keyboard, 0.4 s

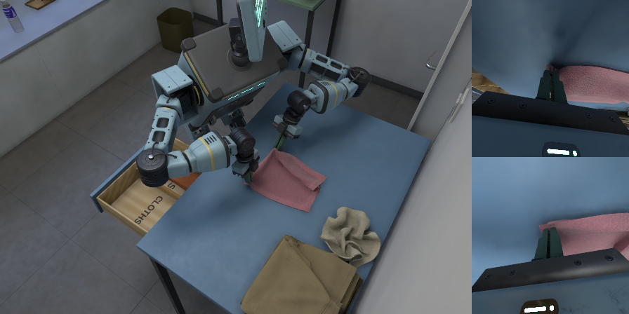R 19 1136 820, 10 99 -7, 56 0 83, 2. L 139 1134 976, -36 87 -34, 67 -1 -74, 4. Base. Camera 1962, -2 77 63, 100 3 0

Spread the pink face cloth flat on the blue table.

R> a2 f6 x2 L> a1 f6 w1 x4
